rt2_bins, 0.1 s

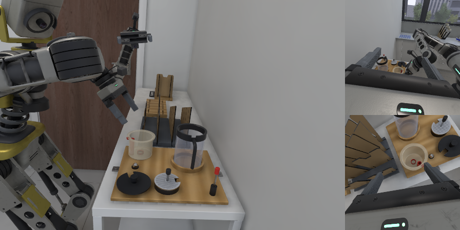R 391 -67 134, 62 -8 -78, -21 -98 -6, 110. L 384 112 379, 17 -98 -7, -98 -15 -16, 110. Base. Camera 475 -791 411, 9 93 -35, 99 -6 10

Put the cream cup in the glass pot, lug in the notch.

0 131 123 127 124 123 124 0 128 128 128 128 128 128 0 128 128 128
